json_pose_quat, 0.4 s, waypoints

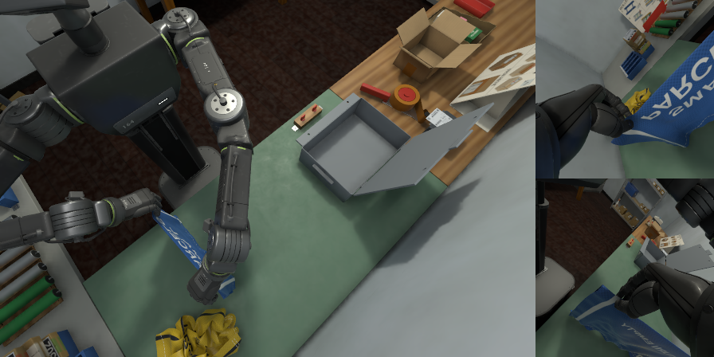R 349 -158 282, 1 -2 -100, -1 100 -2, 0, tips 13 31 104, 17 43 105, 4 43 105, -11 39 102, -23 40 91. L 610 -159 284, 13 -3 -99, 0 100 -3, 0, tips 13 -34 104, 18 -47 105, 3 -45 105, -11 -41 102, -23 -42 92. Base. Camera 690 -35 951, -26 23 -94, 67 74 -1
{"right": {"position": [0.349, -0.158, 0.282], "rotation": [0.002, -0.004, 1.000, -0.011], "gripper": 0.000, "thumb": [0.013, 0.031, 0.104], "index": [0.017, 0.043, 0.105], "middle": [0.004, 0.043, 0.105], "ring": [-0.011, 0.039, 0.102], "little": [-0.023, 0.040, 0.091]}, "left": {"position": [0.610, -0.159, 0.284], "rotation": [0.065, -0.003, 0.998, -0.015], "gripper": 0.000, "thumb": [0.013, -0.034, 0.104], "index": [0.018, -0.047, 0.105], "middle": [0.003, -0.045, 0.105], "ring": [-0.011, -0.041, 0.102], "little": [-0.023, -0.042, 0.092]}, "base": [0.000, 0.000, 0.000]}

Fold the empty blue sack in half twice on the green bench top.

{"right": {"position": [0.348, -0.176, 0.294], "rotation": [-0.001, -0.006, 1.000, -0.014], "thumb": [0.013, 0.040, 0.101], "index": [0.017, 0.038, 0.103], "middle": [0.003, 0.041, 0.104], "ring": [-0.010, 0.038, 0.102]}, "left": {"position": [0.610, -0.176, 0.296], "rotation": [0.069, -0.004, 0.997, -0.016], "thumb": [0.013, -0.038, 0.103], "index": [0.018, -0.043, 0.104], "middle": [0.003, -0.044, 0.104]}}
